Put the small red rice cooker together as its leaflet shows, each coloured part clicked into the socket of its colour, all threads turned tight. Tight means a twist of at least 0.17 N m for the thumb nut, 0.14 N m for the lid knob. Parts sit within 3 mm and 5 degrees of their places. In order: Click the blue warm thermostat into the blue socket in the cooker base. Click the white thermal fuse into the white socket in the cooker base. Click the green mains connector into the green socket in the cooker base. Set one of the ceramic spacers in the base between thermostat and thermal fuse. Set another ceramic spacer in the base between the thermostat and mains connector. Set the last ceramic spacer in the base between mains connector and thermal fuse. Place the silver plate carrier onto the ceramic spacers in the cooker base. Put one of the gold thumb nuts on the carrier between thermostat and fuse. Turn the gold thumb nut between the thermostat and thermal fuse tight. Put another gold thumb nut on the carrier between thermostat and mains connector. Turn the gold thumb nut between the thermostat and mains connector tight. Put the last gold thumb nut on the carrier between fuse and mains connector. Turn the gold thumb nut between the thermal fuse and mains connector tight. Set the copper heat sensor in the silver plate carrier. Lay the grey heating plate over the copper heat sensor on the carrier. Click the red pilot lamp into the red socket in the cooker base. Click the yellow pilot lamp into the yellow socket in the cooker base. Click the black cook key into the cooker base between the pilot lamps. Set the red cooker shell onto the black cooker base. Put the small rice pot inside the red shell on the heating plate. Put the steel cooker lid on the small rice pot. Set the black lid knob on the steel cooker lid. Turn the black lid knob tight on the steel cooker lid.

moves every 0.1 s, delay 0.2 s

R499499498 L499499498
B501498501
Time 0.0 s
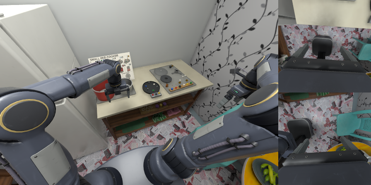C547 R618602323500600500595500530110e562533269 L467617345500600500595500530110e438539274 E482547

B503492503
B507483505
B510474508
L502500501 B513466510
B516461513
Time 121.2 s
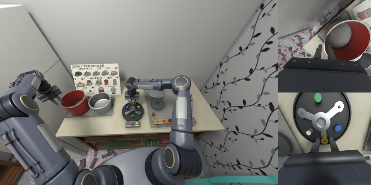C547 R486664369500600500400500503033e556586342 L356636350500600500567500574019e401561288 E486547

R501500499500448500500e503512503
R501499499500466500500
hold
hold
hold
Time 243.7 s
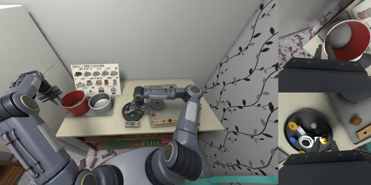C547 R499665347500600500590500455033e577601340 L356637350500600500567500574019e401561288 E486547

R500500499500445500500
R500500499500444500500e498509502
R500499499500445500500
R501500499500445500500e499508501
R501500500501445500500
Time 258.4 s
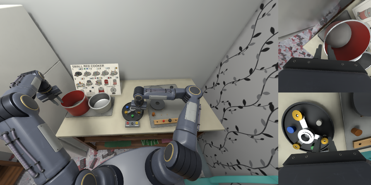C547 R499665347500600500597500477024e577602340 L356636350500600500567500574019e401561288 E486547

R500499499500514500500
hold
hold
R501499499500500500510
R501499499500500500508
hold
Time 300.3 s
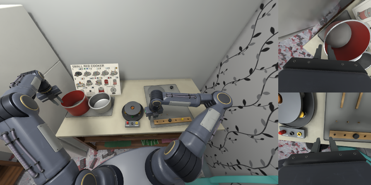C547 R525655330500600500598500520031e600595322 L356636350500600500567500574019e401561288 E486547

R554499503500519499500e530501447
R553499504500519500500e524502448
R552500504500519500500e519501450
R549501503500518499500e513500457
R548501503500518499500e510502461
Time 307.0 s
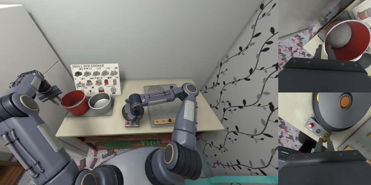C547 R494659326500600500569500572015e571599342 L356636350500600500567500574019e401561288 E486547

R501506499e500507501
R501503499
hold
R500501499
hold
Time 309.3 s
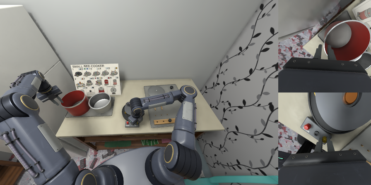C547 R495666326500600500569500572015e571604343 L356636350500600500567500574019e401561288 E486547

hold
R501499499
hold
hold
hold
R501499499500500500524
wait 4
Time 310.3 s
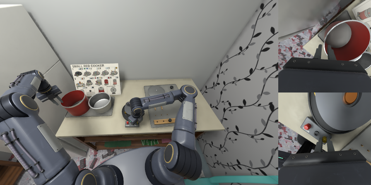C547 R495666326500600500569500572015e571603342 L356636350500600500567500574019e401561288 E486547

hold
hold
R500493499
R501484499
R512479501500505500500
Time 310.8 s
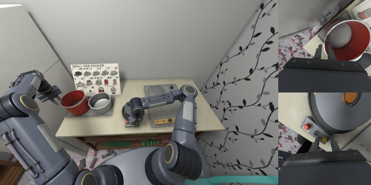C547 R495665326500600500569500572039e571603342 L356636350500600500567500574019e401561288 E486547

R525479502500512500500e527488486
R536484503500517500500e540490479
R543490503500520500500e545492473
R546494504500521500500e547493467
R547496504500522500500e545496463
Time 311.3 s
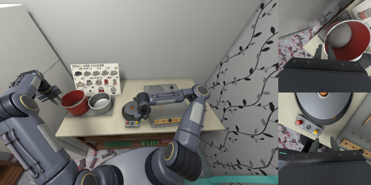C547 R506656327500600500582500558039e582597336 L356636350500600500567500574019e401561288 E486547

R547498504500522500500e543497459
R547499504500522500500e538496456
R548499504500522499500e536497454
R546500504500521499500e530499455
R544501504500521500500e525499455
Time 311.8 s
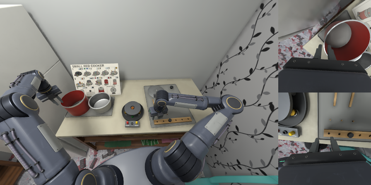C547 R529654330499600500597501524039e607594315 L356636350500600500567500574019e401561288 E486547

R540503503500519500500e520502460
R537506503500517499500e515504467
R533510503500516499500
R522511502500511500500
R512511500500505500500
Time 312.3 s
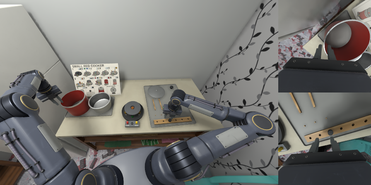C547 R554657332500600500599500484039e620595292 L355636350500600500567500574019e400561288 E486547

R504509500
R501505499
R500501499
R500500499500501500500
hold
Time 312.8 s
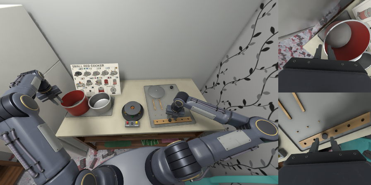C547 R559661333500600500597500476039e622597286 L355636350500600500567500574019e400561288 E486547

hold
R500508499
R501516498e502512502
R500518498e502515503
R500516499
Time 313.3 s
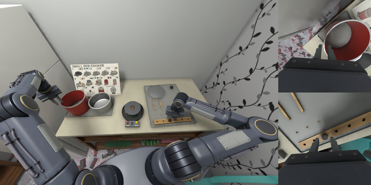C547 R559664333500600500597500475039e622597286 L355636350500600500567500574019e400561288 E486547

R500509499
R500502499
hold
hold
R500499500500500500462
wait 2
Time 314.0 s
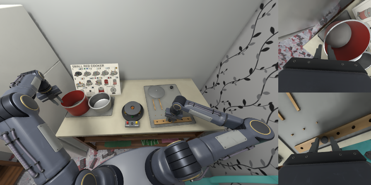C547 R559670332500600500597500475039e622602287 L355636350500600500567500574019e400561288 E486547

hold
hold
hold
R500497499
R500491499
R498484498501499500500
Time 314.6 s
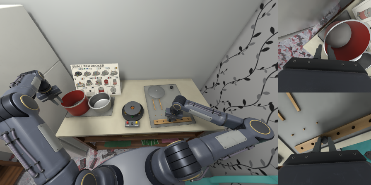C547 R559670333500600500597500475023e622602287 L355636350500600500567500574019e400561288 E486547

R495477498501497500500
R486474498500494500500e494488511
R474472497499489500500e489488524
R462476496500484500500e484489535
R455483495500481500500e478491544
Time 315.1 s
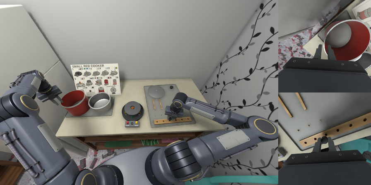C547 R556660332500600500598500480023e621597289 L355636350500600500567500574019e400561288 E486547

R451489494500479500500e472493549
R449493494500478500500e466496552
R449496494500478501500e461500550
R447497494500478501500e454502550
R449498494500479500500e452502545
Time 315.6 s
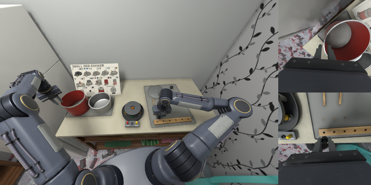C547 R535652330501600500599499511023e608592312 L355636350500600500567500574019e401561288 E486547

R449498494500478500500e449503541
R452499495500479501500e451504533
R454501495500480501500e452506528
R458503495500482501500e455507522
R462507495500484501500e458508517
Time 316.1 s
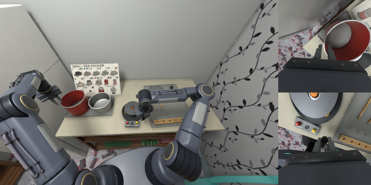C547 R504651327501600500584500554023e582593335 L356636350500600500567500574019e401561288 E486547

R470511496500487501500e467509512
R483514497501492500500e480510508
R494511499
R499505499
R500500499500500501500
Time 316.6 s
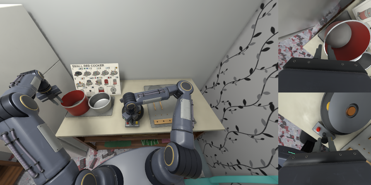C547 R486656325500600500567500574023e562597344 L356636350500600500567500574019e401561288 E486547

hold
hold
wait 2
R502500500
hold
hold
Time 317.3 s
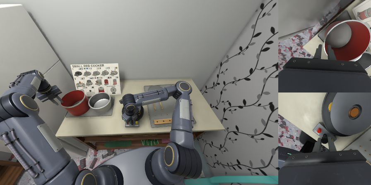C547 R485657325500600500566500575023e561598344 L356636350500600500567500574019e401561288 E486547

hold
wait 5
R501505499
R501510498
R501511498
R501510499
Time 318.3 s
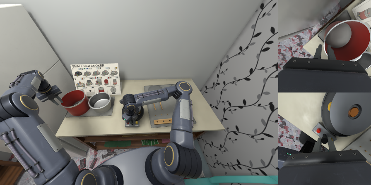C547 R486658326500600500567500575023e562598344 L356636350500600500567500574019e401561288 E486547

R501506500
R501503500
R501501499
hold
R500500499
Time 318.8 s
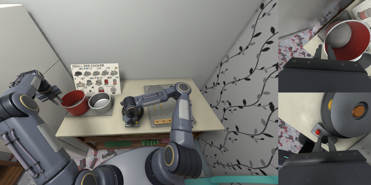C547 R486663325500600500567500575023e562600345 L356636350500600500567500574019e401561288 E486547

R501500499
hold
R501500499
R501503499e500506501
R500507499
R500508499
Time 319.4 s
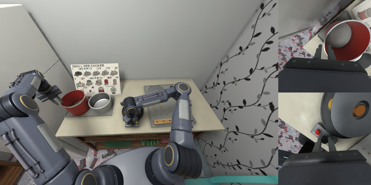C547 R486664325500600500567500575023e562600345 L356636350500600500567500574019e401561288 E486547

R500508499
R500510499
R501511499
R501512499
R501511499
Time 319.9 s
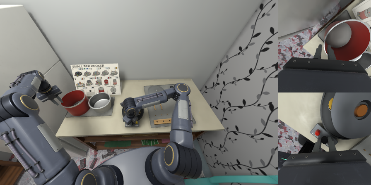C547 R486665326500600501566500575023e561602346 L356636350500600500567500574019e401561288 E486547

R501507499
R501503499
R501500499
R501498499
R501497499
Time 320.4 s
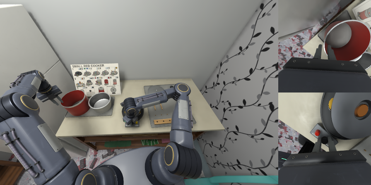C547 R486665326500600500566500575022e562602345 L356636350500600500567500574019e401561288 E486547

hold
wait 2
R501499499
hold
R501499499
hold
